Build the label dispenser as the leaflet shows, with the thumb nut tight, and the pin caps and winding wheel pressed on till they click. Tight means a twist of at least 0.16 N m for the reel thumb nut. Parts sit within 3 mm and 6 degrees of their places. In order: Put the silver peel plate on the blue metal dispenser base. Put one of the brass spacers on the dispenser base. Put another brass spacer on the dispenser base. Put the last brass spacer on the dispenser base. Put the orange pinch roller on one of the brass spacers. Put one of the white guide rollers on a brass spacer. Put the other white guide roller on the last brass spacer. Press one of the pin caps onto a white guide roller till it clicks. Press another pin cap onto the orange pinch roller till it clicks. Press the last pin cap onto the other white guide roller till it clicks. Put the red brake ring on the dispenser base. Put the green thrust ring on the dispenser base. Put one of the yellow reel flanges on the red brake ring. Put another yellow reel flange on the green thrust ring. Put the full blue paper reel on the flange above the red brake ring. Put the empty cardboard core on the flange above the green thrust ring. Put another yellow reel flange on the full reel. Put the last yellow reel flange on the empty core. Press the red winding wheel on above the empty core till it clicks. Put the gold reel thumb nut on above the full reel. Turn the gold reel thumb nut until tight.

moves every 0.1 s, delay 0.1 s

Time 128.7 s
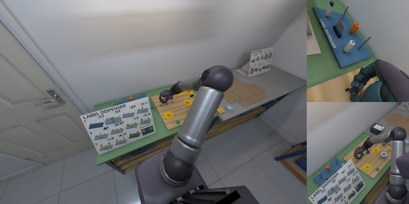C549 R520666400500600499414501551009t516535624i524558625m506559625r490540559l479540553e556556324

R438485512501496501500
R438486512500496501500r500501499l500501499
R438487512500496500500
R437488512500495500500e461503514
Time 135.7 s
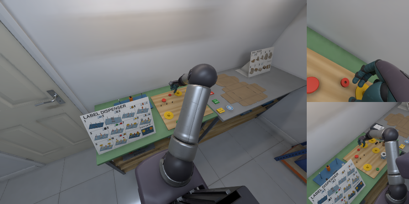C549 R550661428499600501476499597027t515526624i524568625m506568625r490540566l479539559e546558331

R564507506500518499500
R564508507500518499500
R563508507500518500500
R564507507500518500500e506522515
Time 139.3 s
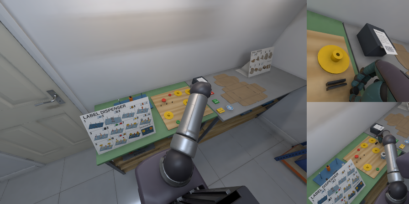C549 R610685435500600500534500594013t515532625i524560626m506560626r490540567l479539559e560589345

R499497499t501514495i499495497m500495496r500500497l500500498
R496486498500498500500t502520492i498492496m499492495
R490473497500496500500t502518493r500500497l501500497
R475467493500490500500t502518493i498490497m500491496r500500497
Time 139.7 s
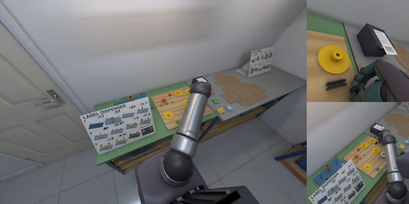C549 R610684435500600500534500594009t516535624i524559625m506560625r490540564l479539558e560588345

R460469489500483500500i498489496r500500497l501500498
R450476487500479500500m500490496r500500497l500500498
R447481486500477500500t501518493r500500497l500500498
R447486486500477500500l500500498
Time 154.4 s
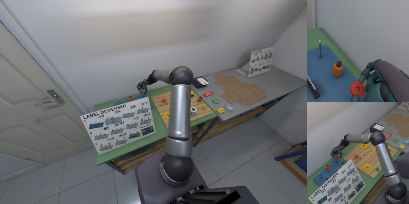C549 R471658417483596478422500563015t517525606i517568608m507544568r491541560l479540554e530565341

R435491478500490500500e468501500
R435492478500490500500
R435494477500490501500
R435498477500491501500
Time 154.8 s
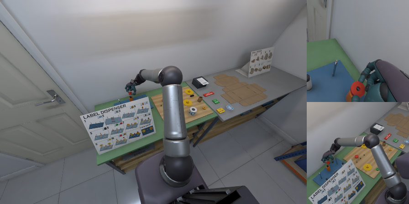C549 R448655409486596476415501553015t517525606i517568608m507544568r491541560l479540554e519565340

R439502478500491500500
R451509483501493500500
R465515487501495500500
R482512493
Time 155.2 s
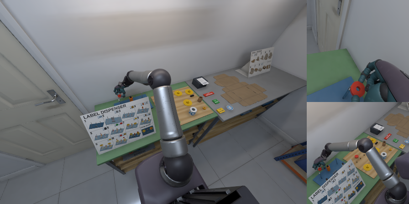C549 R428657402488596475410501544016t517525606i517568608m507544568r491541560l479540554e508568341

R493506497500499501500t499501499i501496498l500500501
hold
hold
R501499499
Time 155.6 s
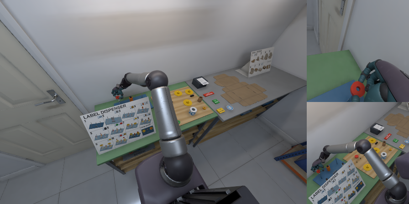C549 R425659401488596475410500543016t517525606i517567608m507544568r490541560l479540555e505571342

hold
hold
R502499499
R503499500
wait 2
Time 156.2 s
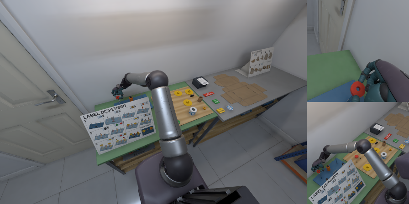C549 R425659401488596475410500543016t517525606i517567607m507544568r490541560l479540555e505571342

hold
R502510499500500499500
R502522499499500499500
R502533499
R502537500
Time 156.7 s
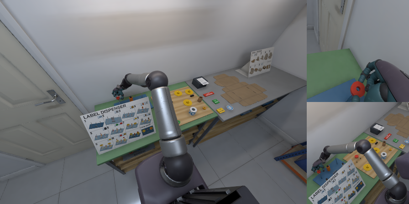C549 R425662401489596475410501543016t517525606i517567607m507544568r490541560l479540555e505573343

R502538499
R501538499
R501537499
R501536499t500501500
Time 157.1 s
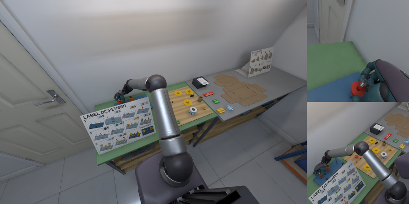C549 R425676401489596474410501543016t517525606i517568607m507544568r490541560l479540555e505580347

R501529499t500502500m500500499l500500499
R501522499i500495499r499501499
R501512499
Rt500501499i500496499
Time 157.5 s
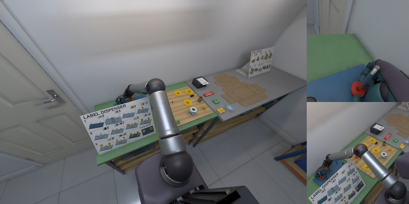C549 R425687401489596474410501543016t517525607i517568607m507544567r490541560l478540554e504587350

Rt501502499i501496498
Rt501501499
Rr500500501
Ri500497499
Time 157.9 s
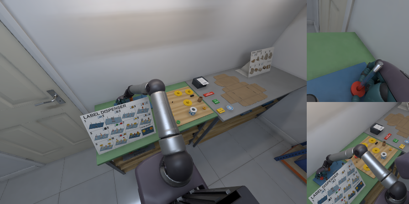C549 R425688401489596474410501543016t517525607i517568607m507544567r490542559l478540554e504588350

Ri500499500r501500500
Rt500499500i500501500r500500499
Rt499497500i500503500
R501499499
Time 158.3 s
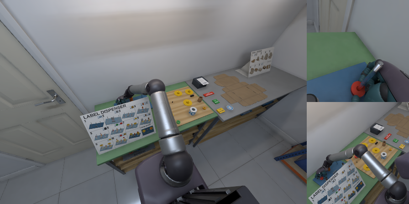C549 R425688401489596474410501543016t517525606i517569608m507544567r490541560l478540554e504588350

hold
R501496499t499496500i499505500m500500502r500500502l500500502
R501484500t500496500m500500504r500498503l500499504
R501468500t500497500m500500505r500498503
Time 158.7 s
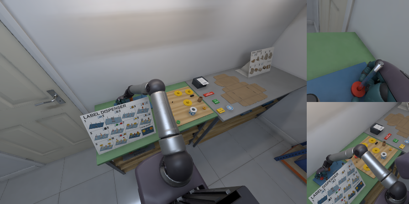C549 R425688401489596474410501543021t516521606i517572608m507544567r490541560l478540554e504588350

R501451500m500500504r500499503l501499503
R502441499m500500503l501500502
R507438500r500500502
R515443501500502500500r500500502
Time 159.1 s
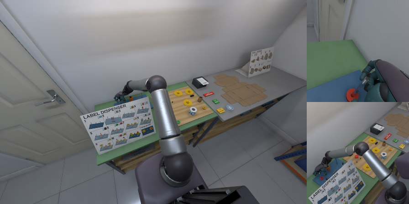C549 R425674401489596474410501543026t516518606i516575608m507544573r490540564l479539559e505579347

R533456503500504500500
R550470502500507500500r500501501e528469484
R562483500500509500500e535471484
R567490497500510500500e537473484
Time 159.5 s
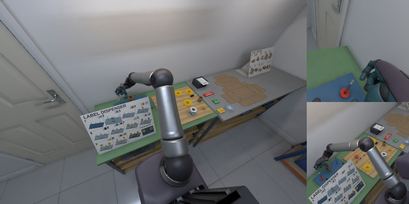C549 R435657402488596475412501547026t516518606i516576608m507544574r490540566l479539559e512567341

R568496493500510500500
R568499490500509500500
R567501488499509500500
R567502486499510500500
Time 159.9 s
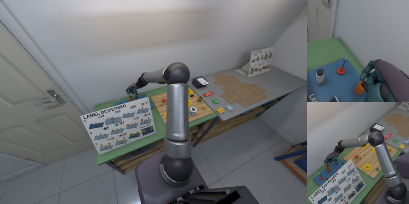C549 R458655401485596477418500557026t516518606i516576608m507544574r490540566l479539559e526558335

R566503484500510500500
R566504482500510500500
R565504480500509500500
R565505479500509500500
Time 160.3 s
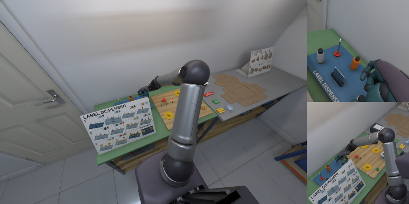C549 R481656396482596479426500567026t516518606i516576608m507544574r490540566l479539559e539552327

R564506477500510500500
R563506476500510500500
R563507474500510499500
R562507472500509499500e521492474
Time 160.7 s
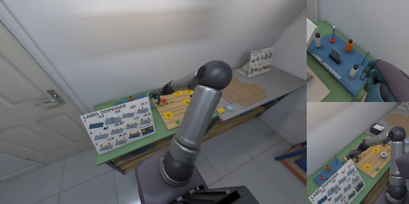C549 R504659389479596482434500575026t516518606i516576608m507544574r490540566l479539559e550548318

R560507470499509500500
R559508468499509500500
R559509467500510500500
R558510464500510500500
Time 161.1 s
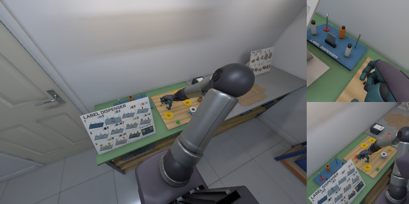C549 R525661379477596484443500582026t516518606i516576608m507544574r490540566l479539559e558546309

R555512462500510500500
R550514462500509500500
R538518467500507499500
R526519475500505500500
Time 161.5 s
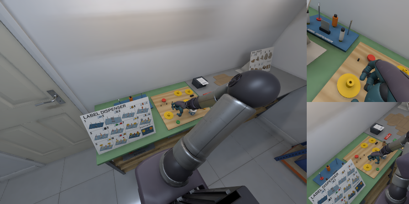C549 R545665367475596487454500589026t516518606i516576608m507544574r490540566l479539559e566546299

R513514486
R505507494
hold
hold
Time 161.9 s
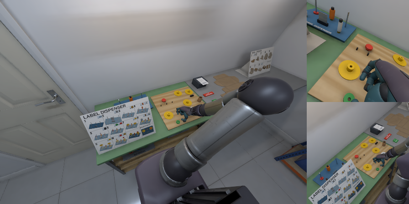C549 R552671361474596489458500591026t516518606i516576608m507544574r490540566l479539559e571548297

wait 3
R499500500
hold
hold
R500513499
R500527499
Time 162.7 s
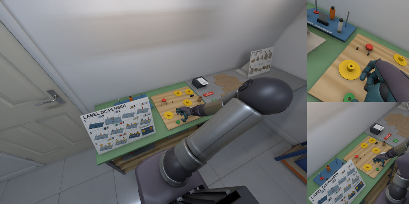C549 R551671361475596488458500591026t516518606i516576608m507544574r490540566l479539559e571548297

R500540499
R500543500
R500537499
R499528499
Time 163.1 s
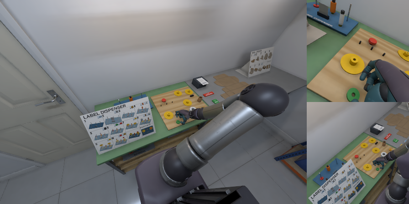C549 R551683361475596488458500591026t516518606i516576608m507544574r490540566l479539559e581557301

R499515499
hold
hold
Rt501505500i501495500
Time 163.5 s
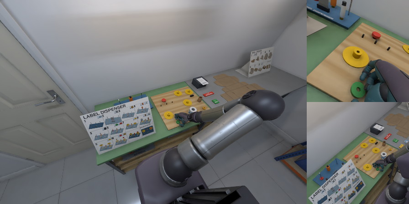C549 R551690361475596488458500591026t516518606i516575608m507544574r490540566l479539559e586564302

hold
Rt500504500i500495500
Rt500502500i500495500
Ri501495500
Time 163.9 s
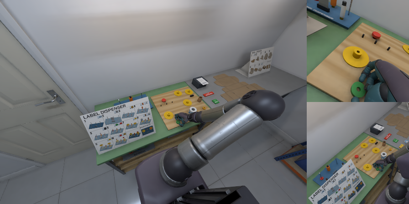C549 R551690361475596488458500591020t517522606i517571608m507544574r490540566l479539559e586564302

R500500500t500502500i501495500
Rt500499500i500499500
Rt500502499i500498499m500500499r500500499l500500499
Rt499503499i500498498m500500497r500500497l500500497
R499495499t500505499i501496499
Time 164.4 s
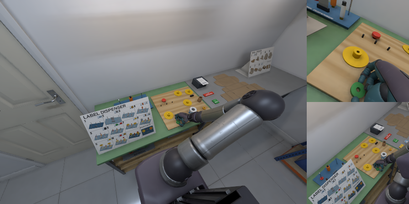C549 R551690361475596488458500591018t517523606i517567608m507544574r490540566l479539559e586564302

R498489500i501496499m500500497r500500497
R490483506500498500500m500500497r500500497l501501498
R480479515500496500500m500500497l501501498
R468477525500493500500m500500497r500500497l501501498e468483522
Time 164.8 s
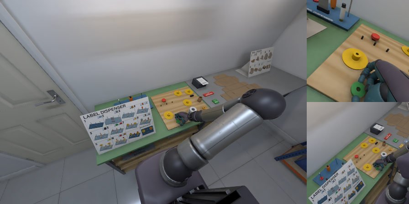C549 R551687361475596488458500591016t517525607i518567608m507544570r490540562l479539556e584561302

R458478533500491500500m500500497l500500498
R452479537500489500500
R450480539500489500500m500501498r500501498l500501498
R450481539500489500500
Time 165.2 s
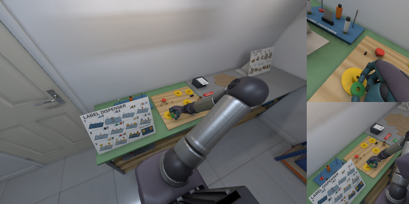C549 R538679372476596486449500586015t517525607i518567608m507544566r490540559l479540553e573556311

R450481539500489500500
R449481539501489500500r499502499
R450482539501490500500
R450482539501490500500
